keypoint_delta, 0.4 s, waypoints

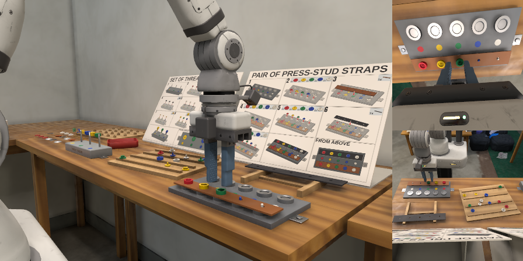R 40 162 553, 0 100 0, 68 0 -73, 27. Camera 212, 0 13 99, 100 2 0

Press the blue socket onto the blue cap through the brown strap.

R456466590
